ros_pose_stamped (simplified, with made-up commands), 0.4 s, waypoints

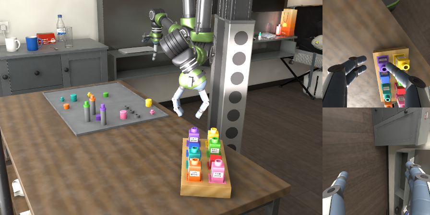R 225 -540 120, 26 -58 -77, 31 -71 63, 126, tips 0 -75 146, 12 74 147, -12 74 147. L 190 548 133, 4 -1 -100, -90 43 -4, 43, tips 0 30 146, 12 -30 147, -12 -29 147. Base. Camera 430 1627 574, -12 -92 -36, -99 12 2
right_pose: {position: {x: 0.2248, y: -0.5396, z: 0.1203}, orientation: {x: 0.921, y: 0.196, z: 0.071, w: 0.329}}
right_gripper: {position: 0.1261}
right_thumb: {thumb_x: 0.0000, thumb_y: -0.0748, thumb_z: 0.1456}
right_index: {index_x: 0.0115, index_y: 0.0736, index_z: 0.1467}
right_middle: {middle_x: -0.0115, middle_y: 0.0736, middle_z: 0.1467}
left_pose: {position: {x: 0.1902, y: 0.5475, z: 0.1333}, orientation: {x: -0.536, y: 0.844, z: -0.015, w: 0.016}}
left_gripper: {position: 0.0430}
left_thumb: {thumb_x: 0.0000, thumb_y: 0.0303, thumb_z: 0.1457}
left_index: {index_x: 0.0115, index_y: -0.0303, index_z: 0.1472}
left_middle: {middle_x: -0.0115, middle_y: -0.0293, middle_z: 0.1467}
base: {forward: 0.0000, left: 0.0000, turn_left: 0.000}

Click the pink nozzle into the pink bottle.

right_pose: {position: {x: 0.2248, y: -0.5398, z: 0.1202}, orientation: {x: 0.921, y: 0.196, z: 0.071, w: 0.329}}
left_pose: {position: {x: 0.2783, y: 0.4204, z: 0.1056}, orientation: {x: -0.349, y: 0.937, z: -0.025, w: 0.012}}
left_gripper: {position: 0.0433}
left_thumb: {thumb_x: 0.0000, thumb_y: 0.0298, thumb_z: 0.1456}
left_index: {index_x: 0.0115, index_y: -0.0304, index_z: 0.1472}
left_middle: {middle_x: -0.0115, middle_y: -0.0296, middle_z: 0.1467}
base: {forward: -0.0001, left: 0.0000, turn_left: 0.000}
